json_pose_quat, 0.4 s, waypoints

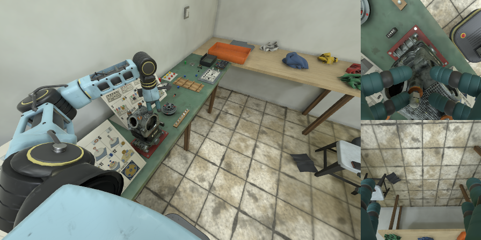R 419 -339 1138, 34 0 -94, 0 100 0, 112, tips 19 -66 131, 19 66 131, -19 66 131, -19 -66 131. L 439 384 1023, 0 0 -100, -67 -75 0, 18, tips 19 17 109, 19 -17 109, -19 -20 110, -19 17 109. Base. Head 31 49. Camera 119 43 1465, 56 34 -75, 52 -85 0
{"right": {"position": [0.419, -0.339, 1.138], "rotation": [0.172, 0.001, 0.985, 0.001], "gripper": 0.112, "thumb": [0.019, -0.066, 0.131], "index": [0.019, 0.066, 0.131], "middle": [-0.019, 0.066, 0.131], "ring": [-0.019, -0.066, 0.131]}, "left": {"position": [0.439, 0.384, 1.023], "rotation": [0.002, 0.935, -0.356, 0.000], "gripper": 0.018, "thumb": [0.019, 0.017, 0.109], "index": [0.019, -0.017, 0.109], "middle": [-0.019, -0.020, 0.110], "ring": [-0.019, 0.017, 0.109]}, "base": [0.000, 0.000, 0.000], "head": [0.548, 0.850]}

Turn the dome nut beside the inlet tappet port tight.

{"right": {"position": [0.419, -0.340, 1.138], "rotation": [0.176, 0.000, 0.984, 0.001]}, "left": {"position": [0.454, 0.390, 1.023], "rotation": [0.003, 0.935, -0.354, 0.001], "gripper": 0.017, "index": [0.019, -0.017, 0.108], "middle": [-0.019, -0.017, 0.109]}, "base": [0.000, 0.000, -0.001]}
